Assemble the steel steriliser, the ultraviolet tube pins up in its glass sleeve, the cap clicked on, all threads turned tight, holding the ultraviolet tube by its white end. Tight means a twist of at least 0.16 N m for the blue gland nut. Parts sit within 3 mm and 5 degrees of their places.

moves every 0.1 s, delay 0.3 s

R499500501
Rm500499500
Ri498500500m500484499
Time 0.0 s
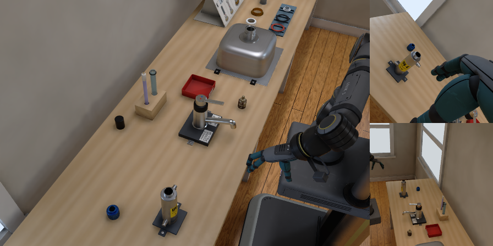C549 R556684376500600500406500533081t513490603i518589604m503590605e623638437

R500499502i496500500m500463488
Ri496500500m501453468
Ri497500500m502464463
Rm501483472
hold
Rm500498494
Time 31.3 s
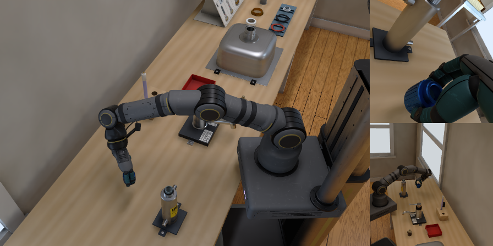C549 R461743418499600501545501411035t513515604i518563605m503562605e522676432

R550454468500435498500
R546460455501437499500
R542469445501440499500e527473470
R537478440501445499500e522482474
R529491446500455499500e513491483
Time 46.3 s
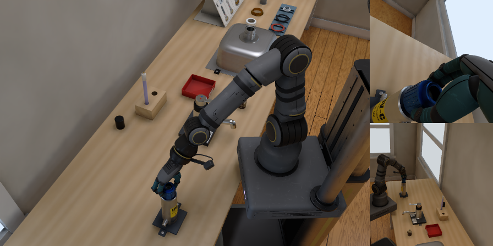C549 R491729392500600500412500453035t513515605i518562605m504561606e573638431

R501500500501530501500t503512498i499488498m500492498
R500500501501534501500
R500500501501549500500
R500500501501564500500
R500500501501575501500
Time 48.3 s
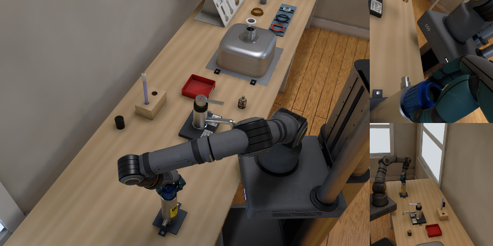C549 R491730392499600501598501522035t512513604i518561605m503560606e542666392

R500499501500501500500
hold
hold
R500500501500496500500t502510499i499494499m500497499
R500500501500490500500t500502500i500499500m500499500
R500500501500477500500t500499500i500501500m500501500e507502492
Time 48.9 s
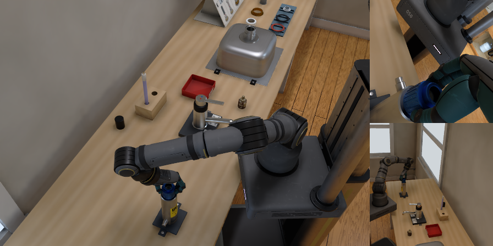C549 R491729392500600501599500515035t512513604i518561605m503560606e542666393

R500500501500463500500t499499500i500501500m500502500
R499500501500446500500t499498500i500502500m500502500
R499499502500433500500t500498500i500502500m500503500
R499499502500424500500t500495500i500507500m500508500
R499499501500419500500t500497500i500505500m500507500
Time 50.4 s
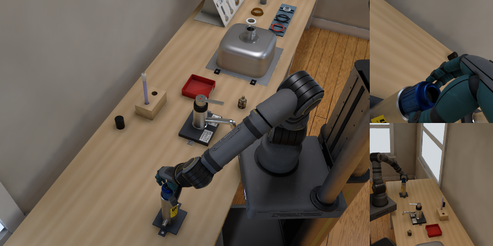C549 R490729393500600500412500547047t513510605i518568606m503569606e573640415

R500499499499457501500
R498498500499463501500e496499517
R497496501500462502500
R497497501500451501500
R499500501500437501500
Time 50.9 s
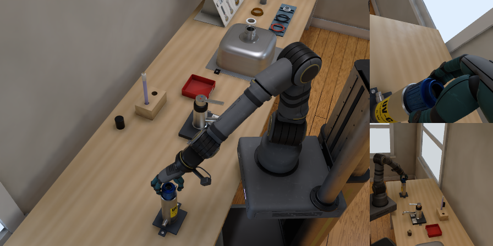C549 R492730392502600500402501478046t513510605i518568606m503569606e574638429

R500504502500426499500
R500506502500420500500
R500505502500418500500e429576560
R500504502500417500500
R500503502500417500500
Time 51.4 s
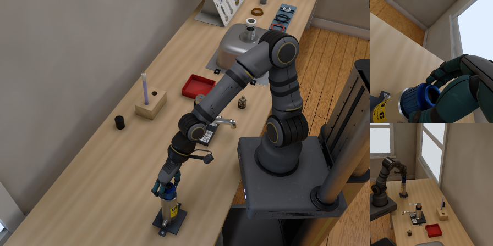C549 R491728392501600500443500418046t513510605i518568606m503569606e558650460

R500502501500417500500
R501502502500417499500
R501501501500417499500
R501500501500417499500e462523440
R501499501500418499500e474507437
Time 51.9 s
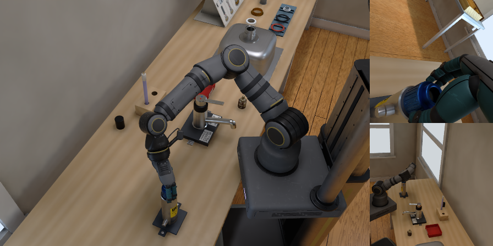C549 R491729392499600501557501418046t513510605i518568606m503569606e532674463

R501498501500425500500
R500496501501436500500e492495456
R500496501501457500500
R500497501501476500500
hold
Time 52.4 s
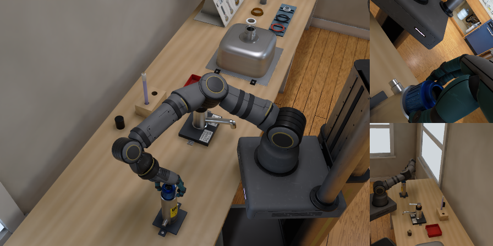C549 R491730392500600500600500508046t513510605i518568606m503569606e521680442

hold
hold
hold
R500499500500502500500t500503500i500497500m501496500
R500499500500503500500t500505500i500495500m501494500
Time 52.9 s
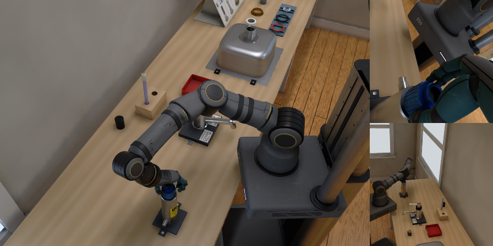C549 R491730392500600500596500529046t513510605i518569606m503569606e521679438

R500499500500505500500
R500500501500505500500t500499500i500494500m500494500
R500500501500507500500i500494500m500494500
R500500501500510500500i500494500m500494500
R500500501499520500500t500501500i500498500m500499500
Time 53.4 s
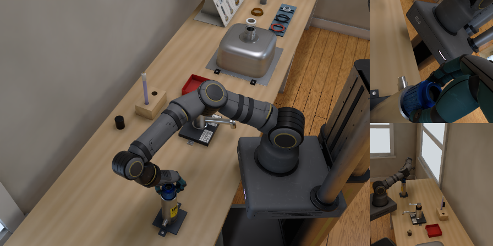C549 R491729392500600501597500525039t513512605i518563606m504563606e521679438

R499500501500532500500t501510499i499493498m500497498
R499500500500549500500t502520496i499488496m500494497
R499499500500563500500t503526494i499483495m500491496e518486541
R499499500499574500500m500491497
R499499500499579500500
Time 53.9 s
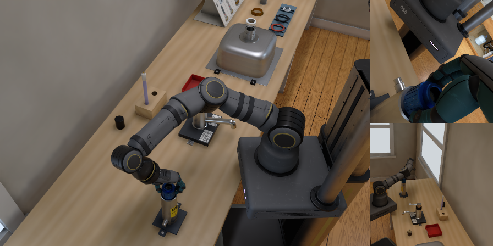C549 R491730392500600501599500487035t512513604i518560605m503560605e522678443

R499498501499581500500
R499498501499581499500e553459537
R499498501499581499500
R500499501499581499500
R500499501499581500500
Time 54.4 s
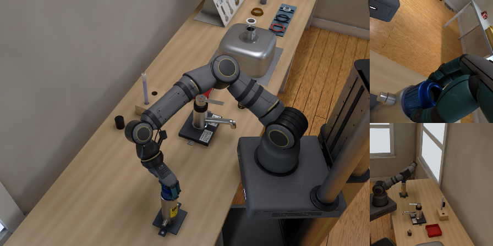C549 R491730392499600501549501413034t512513604i518560605m503560605e535668461

R500499502499581500500
R500499502500581500500
R500497502500578501500
R500499502500565501500
R501501503500550501500
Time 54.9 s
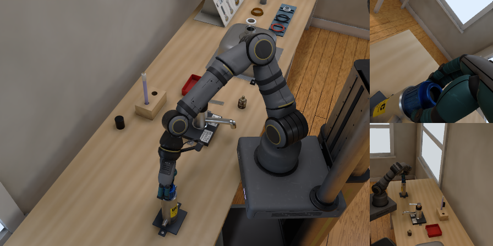C549 R491730392501600500438501421035t511513604i518561605m503560605e560646454

R501504503500538500500
R501504503500532499500t502521495m501489496
R501503503500530499500
R501503502500533500500
R501502503501545500500
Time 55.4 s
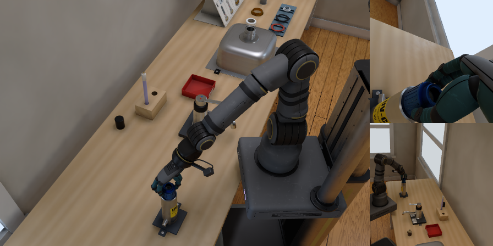C549 R491729392500600500405500469034t513515604i518561606m503561606e574638429

R500502503501557501500
R500502503501568501500
R501502503501575501500e492516435
R502502503501578501500
R502502502501580500500
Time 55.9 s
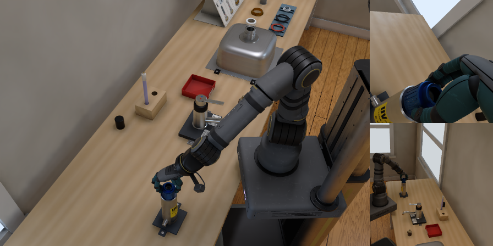C549 R490729392501600499404501529034t513514604i519561606m504561605e573639420

R503502501501580500500
R503502501501579499500
R503502500500570499500t500524495m500492498
R503502499500561499500
R503502499500553499500
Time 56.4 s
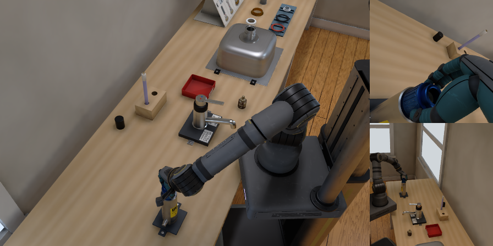C549 R490729393499600500488500599034t513513604i518559605m504560605e565650396

R503502499500549499500
R502502499500548499500
R502502499500547499500
R502502499500547499500
R502502499499547499500
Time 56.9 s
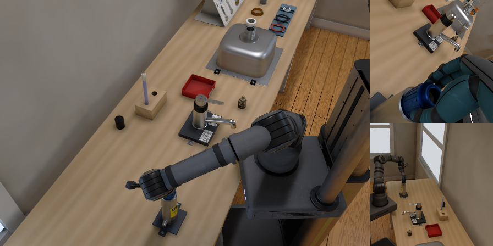C549 R491729393499600500556501583034t512513604i518559605m503560605e553660389

R501502498499547499500
R501502498499546499500
R501502498500539499500t505524494m500491497
R501502497500530499500
R501502497500519499500t509523495m500490497
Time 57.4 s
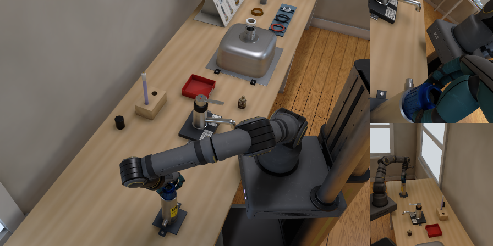C549 R491729393499600500591501541034t508513604i519559605m504561605e544665391

R500500500500496500500
hold
Rt511523495m500489497
hold
hold
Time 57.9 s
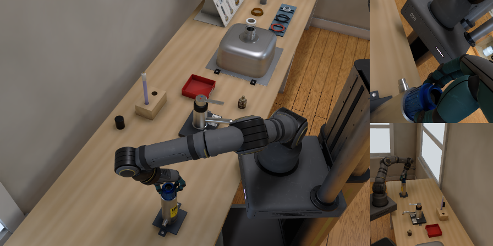C549 R491729393499600501597501525034t509513604i519558605m504561605e542666392

R499499500t506517497i498490497m500493498
Rt501505500i499497500m500498500
R499498500t499499500i500501500m500501500
R500495500499501499500t499498500i500501500m500501500
R500484500t499498500i500501500m500502500
R500473502499497499500t500498500i500502500m500502500
R501468511499483500500t500497500i500506500m500505500
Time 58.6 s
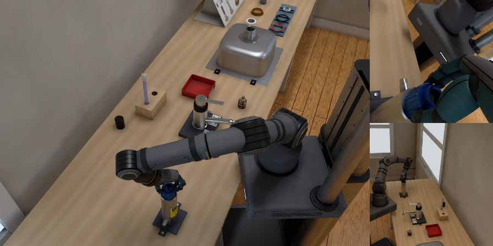C549 R491729393499600501596501527037t510512604i519560606m503562606e543666392

R502471521499466500500t502499500
R503477531500451500500t502501500i499504499m500503499
R503482537500442499500t502502500i499501500
R503485541501438499500t501502500
R503487544501436499500
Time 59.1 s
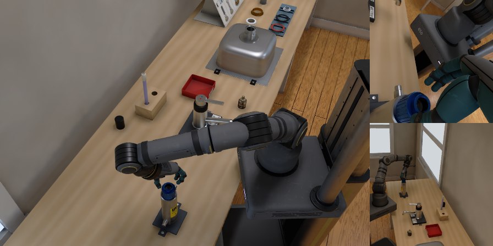C549 R492719397499600499586501552045t511509604i519567605m503567606e547660394

R503488545501435500500
R502490546501434500500
R501491546501434500500
R501493546501434500500
R500494545500434500500
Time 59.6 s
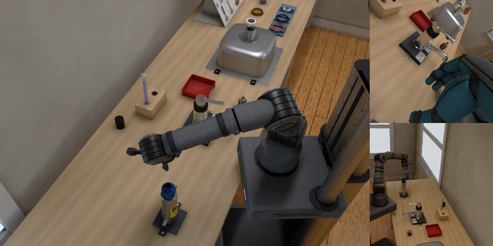C549 R493714412500600499528501596044t512511604i518567606m503568605e564645406

R499495545500434500500
R497494544500434500500e538517610
R496493545500435501500e540531603
R495493547500438501500e537543593
R494493551501445501500e532550580
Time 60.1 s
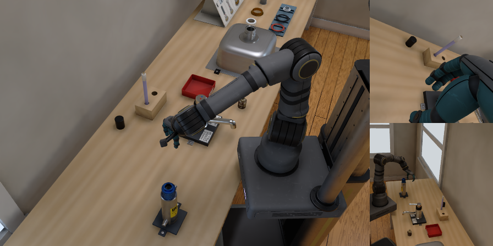C549 R493711432501600500436501577044t512511604i518567606m503568605e579639444

R491492558501465501500e522541556
R488492565501488501500e512527532
R484492569501506501500e502510512
R482493571500517500500e493500501
R479493571500521500500e485495497
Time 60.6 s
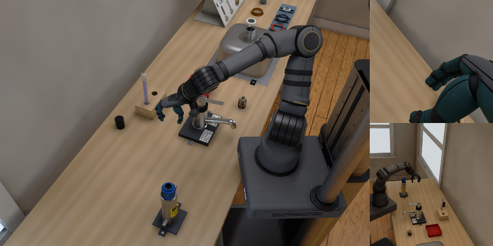C549 R491708452500600500403500525044t512511604i518567606m503568605e591654473

R476494571500523500500e478494496
R473494570501523500500e470496498
R470495570501523500500e464500501
R468497568501522500500e459505504
R466499567501522500500e455512507
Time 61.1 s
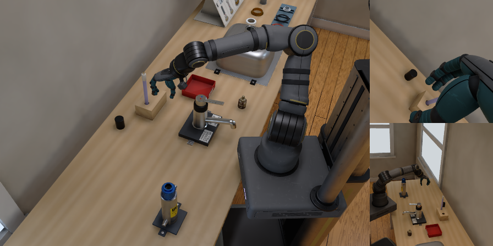C549 R484706477500600499411501546044t512511604i518567606m503568605e585654473

R464503565501520500500
R464506562501519501500
R469513551501516501500
R476518539501513500500
R485515523
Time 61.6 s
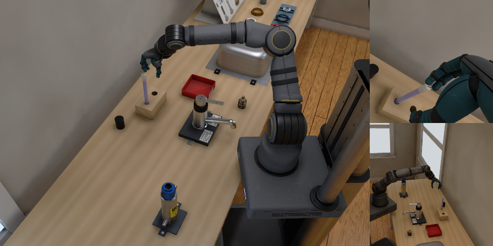C549 R471706505501600499429501570044t512511604i518567606m503568605e568659477

hold
R496503504
hold
R499500500
hold
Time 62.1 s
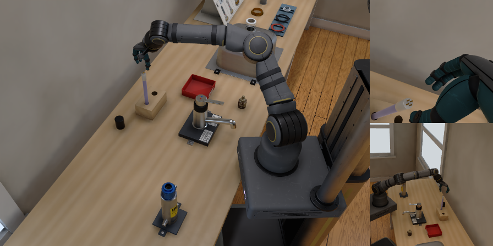C549 R465710516501600500437501578044t512511604i518567606m503568605e559665478

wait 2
R500506500t501505500i500495500m500495500
R500513500
R500519500i500494500
R500521500t500504500i500494500m500495500
R500522500t500504500i500494500
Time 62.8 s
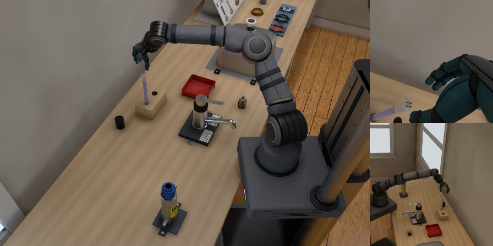C549 R465711516501600500437500578040t512513604i518565606m503565605e559665478

R500523500t500504500i500494500m500495500
R500522500t500504500i500494500m500495500
R500520500t500504500i500494499m500495500
R500514500t500504500i500493499m500495500
Rt500504500i500494500m500495500
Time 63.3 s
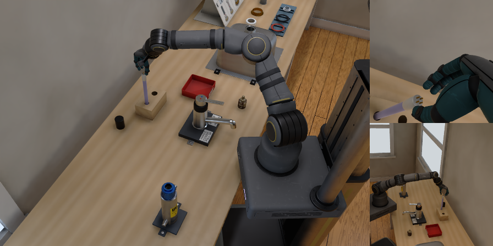C549 R465720516501600500437501578024t513519604i518555606m503558605e559667480

Rt500504500m500495500
Rt500505500i500495500m500495500
Rt500499500i500500499m500495500
Rt500499500m500495500
Rt500504499i499496499m500500499
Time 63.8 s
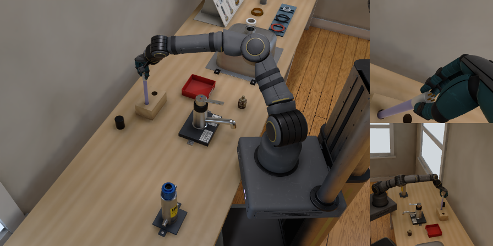C549 R465724516501600500437500578013t513524605i518548606m503550605e559668480

Rt501511498i499493499m500500499
Rt501512497
Rt501512497i500493497m500498499
Ri500492497m500497499
hold
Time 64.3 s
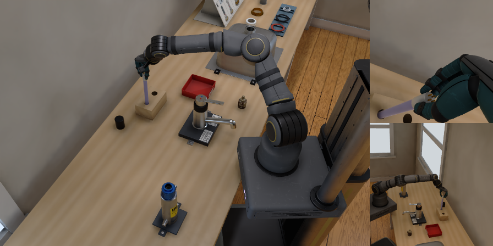C549 R465724516501600500437500578011t513524605i518547606m503549605e559668480

hold
R499501499
hold
hold
hold
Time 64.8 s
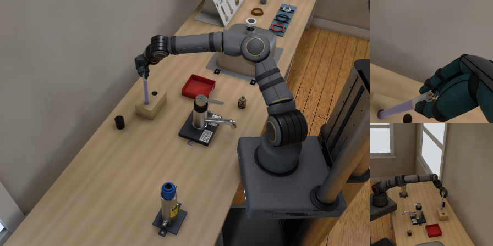C549 R465724516501600500437500578010t512525604i519546606m503549605e559668480

hold
R500485500t502513496i498491496m501496498
R500468500t502515496i498490496
R500450498500499500500
R502440492500497500500
R504439479500493500500t503514496
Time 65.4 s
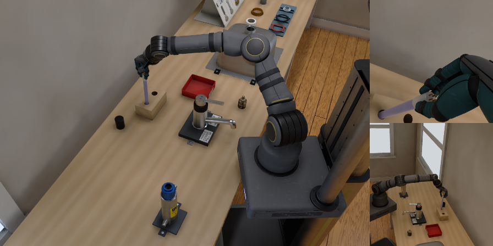C549 R465721516501600500437500578010t512525604i518546605m504549605e559667480

R508442464500490500500
R511449451500488500500
R513455442500486500500
R514461437500485500500
R514466434500484500500e524480485
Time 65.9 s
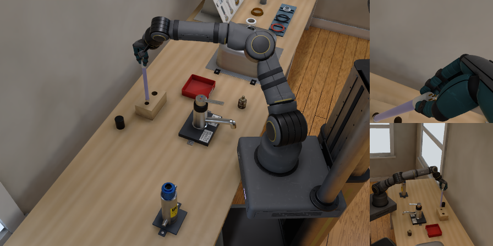C549 R467699507500600500431500572010t513525605i517546606m504549605e563660475

R515469432500483499500e522483487
R515472431500483499500e520486488
R515474430500482499500e517489489
R515476430500482500500e515491491
R515477429499482500500e512493493
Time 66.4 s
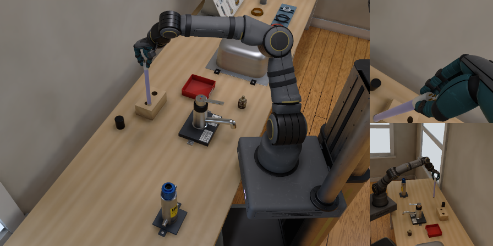C549 R471686485500600501418500558010t513525605i517546606m504549605e572651469

R515478429499482500500e508495494
R516479429499482499500e504496494
R516481428500481499500e501496494
R516482428500482500500e498496493
R516484427500482500500e495495492
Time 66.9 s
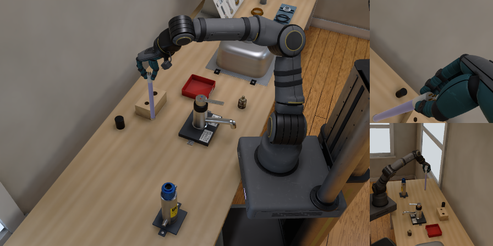C549 R477676454500600501406500535010t513525605i517546606m504549605e577648466

R516485427499483500500e492495489
R516487427499483499500e490494487
R516489427499483499500e489493484
R516491427499484500500e489491481
R516495428500485500500e489491478
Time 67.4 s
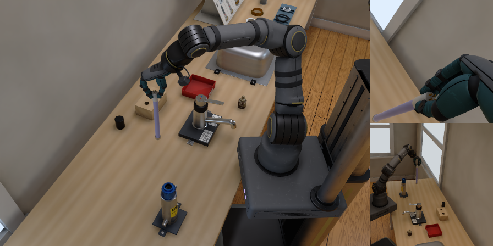C549 R483670429500600501401499514010t513525605i517546606m504549605e575646462

R515499430500486500500
R513507441500488500500
R510513454499491500500i499489495m500496499
R506513473499494500500
R503508486
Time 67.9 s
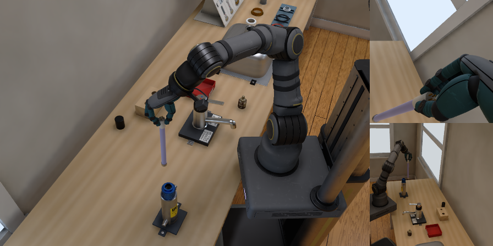C549 R488668401500600501400500493010t513525605i517546606m504549605e571643454

Rt502510497i500491497m500498499
hold
hold
hold
hold
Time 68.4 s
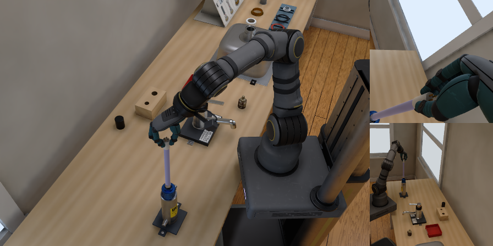C549 R491672391500600500401500486010t513525605i517546605m504549605e571642451

hold
R499499502
hold
hold
hold
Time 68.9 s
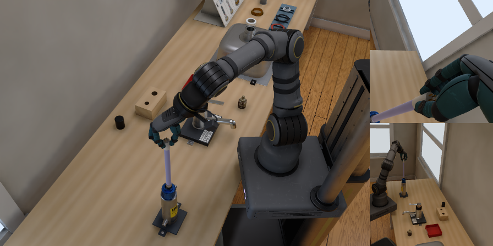C549 R491672391500600500401500486010t513525605i518546606m504549605e571642451

hold
R498501501
R497503501
R497505501
R498506501
R498507501
R499508501
R499508501
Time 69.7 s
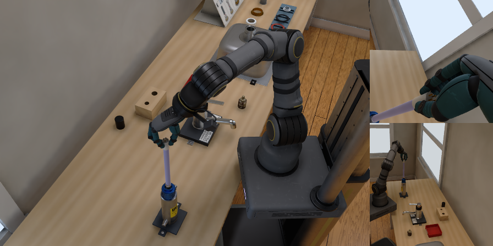C549 R490673392500600500401500486010t513525605i518546606m504549605e571642451

R500508501e498502504
R500506501
hold
hold
hold
